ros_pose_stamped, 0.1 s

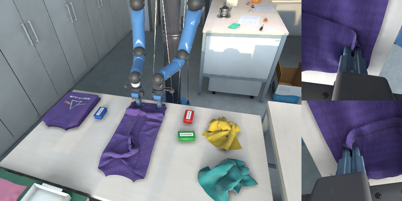R 571 -76 818, 0 0 -100, 100 1 0, 4. L 562 75 818, 0 0 -100, -100 -1 0, 4. Base. Camera 1544 420 1713, -72 -30 -63, -32 94 -8
right_pose: {position: {x: 0.5714, y: -0.0761, z: 0.8176}, orientation: {x: 0.704, y: 0.710, z: 0.002, w: 0.000}}
right_gripper: {position: 0.0037}
left_pose: {position: {x: 0.5620, y: 0.0752, z: 0.8176}, orientation: {x: -0.710, y: 0.704, z: -0.001, w: 0.000}}
left_gripper: {position: 0.0040}
base: {forward: 0.0000, left: 0.0000, turn_left: 0.000}

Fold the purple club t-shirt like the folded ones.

right_pose: {position: {x: 0.5748, y: -0.0761, z: 0.8128}, orientation: {x: 0.704, y: 0.710, z: 0.000, w: -0.002}}
right_gripper: {position: 0.0054}
left_pose: {position: {x: 0.5663, y: 0.0751, z: 0.8133}, orientation: {x: -0.710, y: 0.704, z: 0.000, w: -0.001}}
left_gripper: {position: 0.0051}
base: {forward: 0.0002, left: -0.0002, turn_left: 0.000}
